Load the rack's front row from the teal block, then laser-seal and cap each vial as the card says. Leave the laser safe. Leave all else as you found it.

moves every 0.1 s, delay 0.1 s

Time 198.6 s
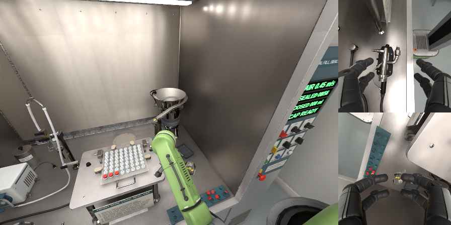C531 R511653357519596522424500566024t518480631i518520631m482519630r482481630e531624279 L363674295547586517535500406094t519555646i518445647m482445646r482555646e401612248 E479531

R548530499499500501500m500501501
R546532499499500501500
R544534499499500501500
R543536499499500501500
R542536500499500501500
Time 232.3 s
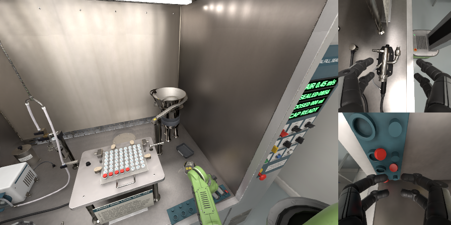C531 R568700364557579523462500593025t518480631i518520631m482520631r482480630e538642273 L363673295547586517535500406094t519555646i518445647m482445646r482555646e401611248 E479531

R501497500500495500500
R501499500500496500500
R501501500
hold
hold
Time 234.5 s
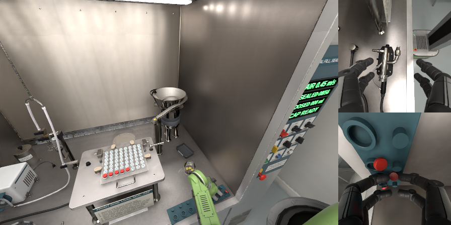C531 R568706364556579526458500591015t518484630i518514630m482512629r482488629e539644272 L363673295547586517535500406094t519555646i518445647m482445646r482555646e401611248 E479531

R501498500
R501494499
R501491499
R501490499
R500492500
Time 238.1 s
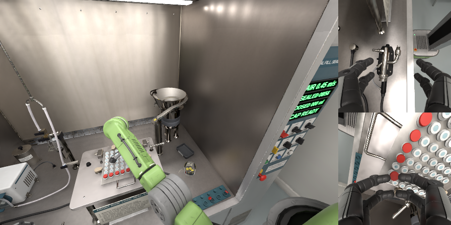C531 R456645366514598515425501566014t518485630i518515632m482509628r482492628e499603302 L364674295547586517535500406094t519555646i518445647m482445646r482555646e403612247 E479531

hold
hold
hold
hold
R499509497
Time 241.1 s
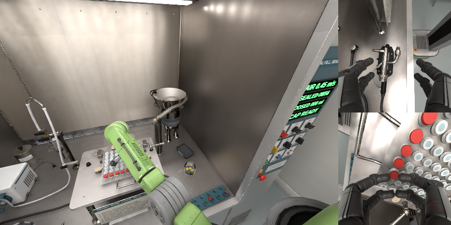C531 R456651367514598516425500566014t519485630i518515631m482509628r482492628e499606302 L364674295547586517535500406094t519555646i518445647m482445646r482555646e402612247 E479531

R502499498i502494497
Ri502494497
R502499499i502494497
Ri502494497
R502499499i502494497
Ri502494497
R502501499i502494497
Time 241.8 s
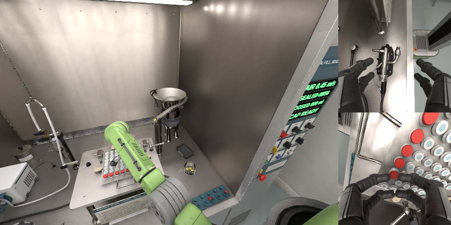C531 R456650366514598516425500566014t519485630i518515631m482509628r482492628e499606301 L364674295547586517535500406094t519555646i518445647m482445646r482555646e402612247 E479531

R501504499i502494497
R501505499i502494497
Ri502494497
Ri503494497
Ri503494497
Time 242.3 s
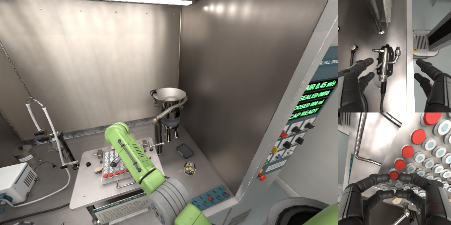C531 R456652366514598516425500566014t519485630i518515631m482509628r482492628e499607301 L364674295547586517535500406094t519555646i518445647m482445646r482555646e402612247 E479531

Ri503494497
R502501500t500502499i501497498
Rt500501500i500499500
Rt500499500i500501500m500501500r500499500
Rt500498500i500502500m500502500r500498500
R502499499t500497500i500503500m500503500r500497500
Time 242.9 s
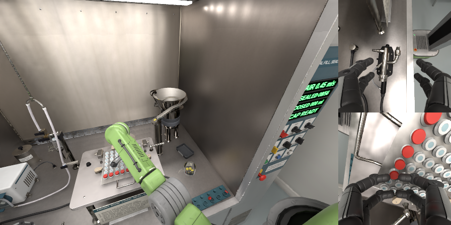C531 R456652367514598516425500566015t519484630i518515631m482509628r482491628e499607302 L364674295547586517535500406094t519555646i518445647m482445646r482555646e402612248 E479531

R502496499t500496500i500504500m500504500r500496500
R509488498500498500500t500496500i500504500m500508501r500492501
R522478496500493500500m500508502r500492502
R536479493500489499500t500499501r500493502
R547489491500485499500
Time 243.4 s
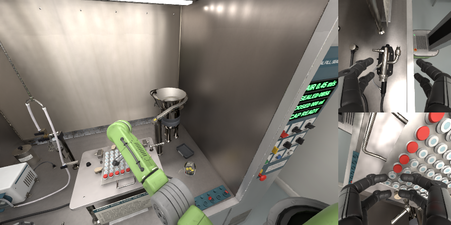C531 R462646365513598517420500560025t519479630i518520631m482517629r482483629e506607298 L364674294547586517535500406094t519555646i518445647m482445646r482555646e402612247 E479531

R552497491499483499500m500502501r500498501
R553500491499483498500
R553503491500483498500
R551506492499483498500
R550508493499482497500
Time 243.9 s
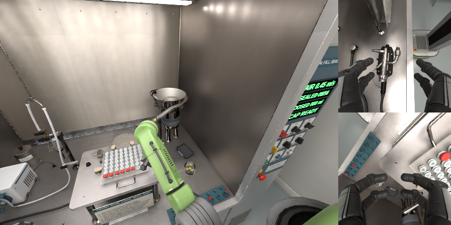C531 R489645361508597521405501532025t519479631i518520631m482520631r482480630e523617287 L363674295547586517535500406094t519555646i518445647m482445646r482555646e401612248 E479531

R549511493500482498500e522523485 Le500499501
R547516494500482498500
R545520495499482498500
R543522496499482498500
R541526496500483498500
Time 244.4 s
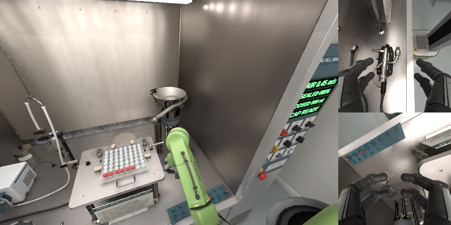C531 R514651358503597523400503498025t519479631i518520631m482520631r482480630e534628278 L363672295547586517535500406094t519555646i518445647m482445646r482555646e401610248 E479531

R539529497500483498500e512519486 Le500499501
R537532498500482498500
R535534499500482498500
R534537500500483498500
R533538500501483499500
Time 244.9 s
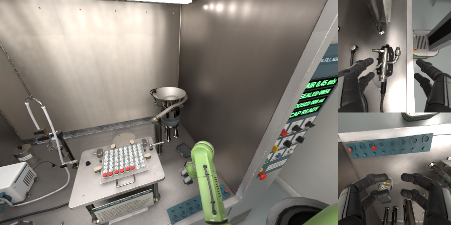C531 R533669357498597522406506466025t519479631i518520631m482520631r482480630e539639272 L363672295547586517535500406094t519555646i518445647m482445646r482555646e401609248 E479531

R532538500501482499500
R532539500501482498500
R531539500501483498500
R526539500500486498500
R517538500500491499500
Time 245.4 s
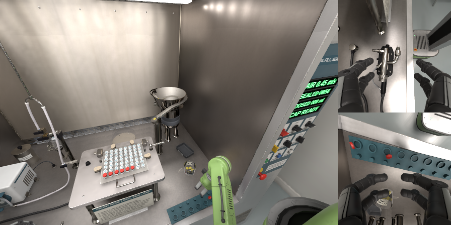C531 R550690357493597521422508437025t519479631i518520631m482520631r482480630e542647270 L363672295547586517535500406094t519555646i518445647m482445646r482555646e401609248 E479531

R509530499501495499500
R503515499
hold
R500500499
hold
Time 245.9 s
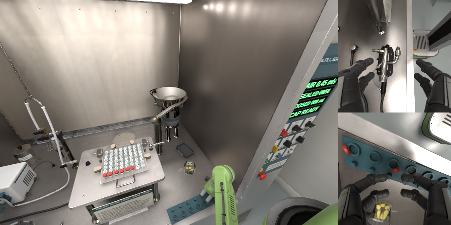C531 R553701357492597521427509432025t519479631i518520631m482520631r482480630e542649269 L363672295547586517535500406094t519555646i518445647m482445646r482555646e401609248 E479531

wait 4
R500500500
hold
R500500500
hold
hold
R500508500
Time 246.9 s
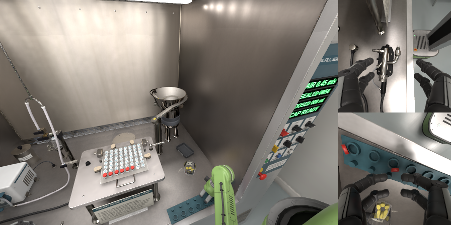C531 R553701357492597521427509432025t519479631i518520631m482520631r482480630e542649269 L363672295547586517535500406094t519555646i518445647m482445646r482555646e401609248 E479531

R499515500
R500513500
R501507500
hold
hold
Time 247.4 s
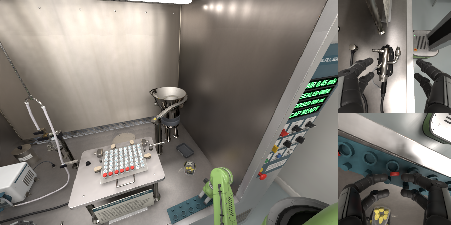C531 R553706358492597521427509432025t519479631i518520631m482520631r482480630e542650269 L363672295547586517535500406094t519555646i518445647m482445646r482555646e401609248 E479531

hold
R500500499t500506500i500495500m500495500r500505500
hold
Ri500495500m500495500r500505500
Rt499503500i500495500m500495500r500505500
